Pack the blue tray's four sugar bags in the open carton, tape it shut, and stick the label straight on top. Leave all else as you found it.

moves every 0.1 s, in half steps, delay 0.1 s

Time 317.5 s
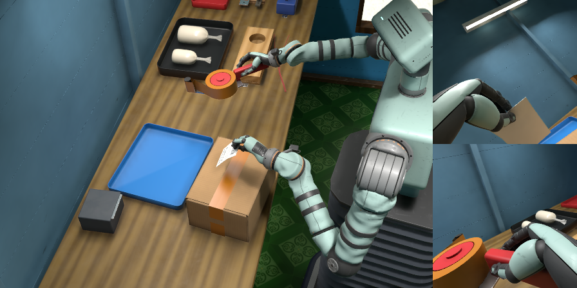C547 R506845652424547455450500586016t511524604i514553605m503553605e624817644 L501830548441562551561576479000t513465603i518456604m504457604e570848457

R500540492500500508500
R499586490502500516500
R499604488503500518500
R501606487502500516500
R501606489503500510500
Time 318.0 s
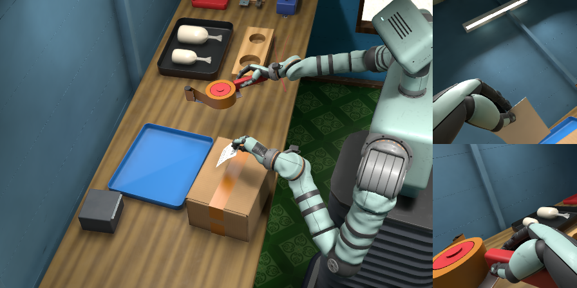C547 R505857651421542456450496586016t512524604i514554605m503553605e622827636 L501830548441562552561576479000t513465603i518456604m504457604e570848457

R502600491
R503582495499502502500
R503564497
R501548498
R501534498502500499500t505522492i502484494m500495498
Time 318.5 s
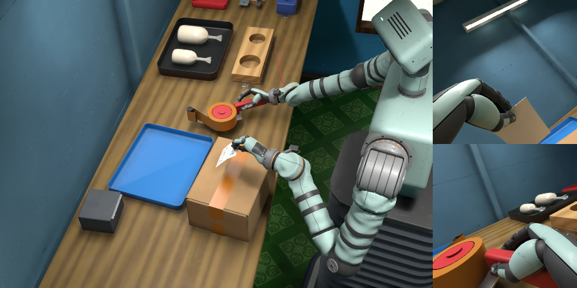C547 R505886649418538456450491586016t512524604i514554605m503553605e609834625 L501830548441562551561576479000t513465603i518456604m504457604e570848457

R502514499t502508498i501495498m500498499
R501500498t500499500i500501500m500501500 Lt499490496
hold
Rt501499500i499502500m500502500
Rt501498500i499502500m500503500
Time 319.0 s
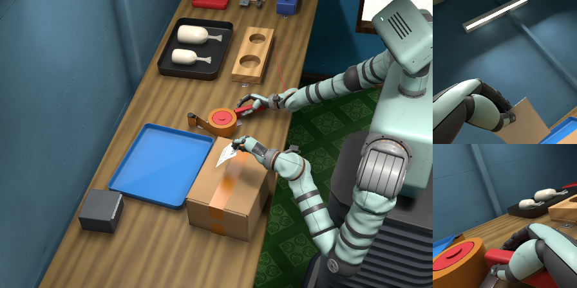C547 R505891649419539457450491586020t511522605i515555605m503554605e604833622 L501830547441562552561576479000t513465603i518456604m504457604e570848457

Rt501494500i500506500m500506500
Rt501492499i502508500m500508500
Rt501494500i503506500m501507500
Rt500497500
R502496499
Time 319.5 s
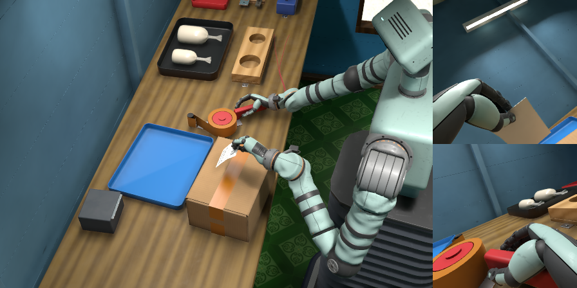C547 R505891649419539457450491586035t513515604i516563605m503562605e604833622 L501830547441562552561576479000t513465603i518456604m504457604e570848457

Rt500501500i501500500
hold
hold
R502460499
R502420499498500499500t500503500i500498500m500498500
R501404498496500493500t500508500i500492500m500492500
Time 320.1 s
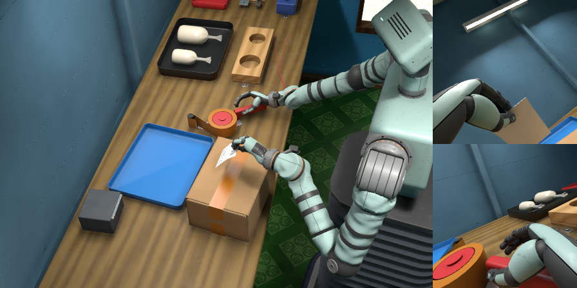C547 R505886649419539457450491586036t513515604i517564605m504564605e607833624 L501831547441562552561576479000t513465603i518456604m504457604e570848457

R501404498494500487500t500512500i500489500m500488500
R499404498490500478500i500489500m500489500
R497404497488498470500t501506498i500497499m500498499e512416580
R497406497487498468500t500499500i500499500m500499500e494396581
R498412494489496468500t500499500i501500500
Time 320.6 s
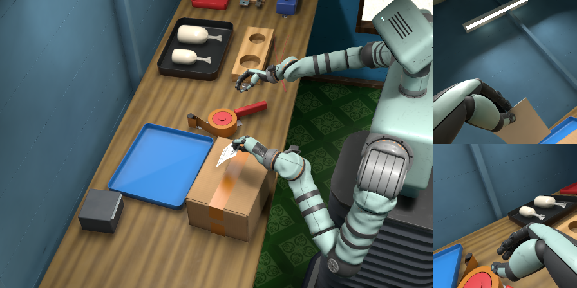C547 R505860649427550453450509586013t513527604i517552605m504553605e620822640 L501830547441562552561576479000t513465603i518456604m504457604e570848457

R502438477507482473500t501509498i500493499m500495499
R503466460524468481500t500500501i500499500m500498500
R503478451532462487500t500502500i500499500
R503480451532458489500t501510497i500494498m500496499
R504480453530458489500t500502500i500499500m500499500
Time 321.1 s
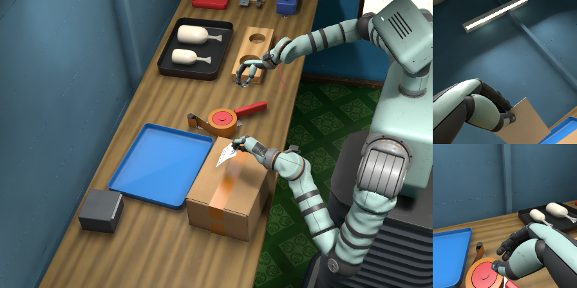C547 R506850641451571449434507575009t513528604i518550605m503551605e616802651 L501830548441562552561576479000t513465603i518456604m504457604e570848457

R505480453531458491500t501510497i499494498m500496499
R505480453529456494500t499494502i500504502m500502501
R506480455528456496500
R507480457528456496500m500503501
R507480457529456498500
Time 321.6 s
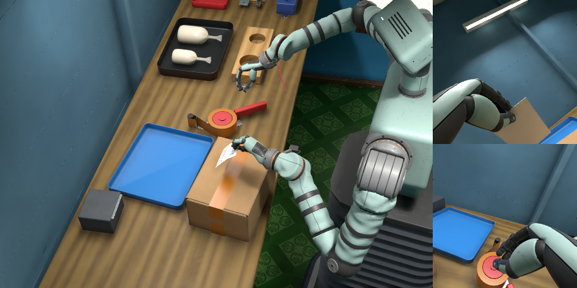C547 R508846629475587457410495542007t513530604i518550605m503550605e610791653 L501830548441562552561576479000t513465603i518456604m504457604e570848457

R508480456529454500500
R509480458527454501500
R510480460526456503500
R510480462527456507500
R510480462527456507500
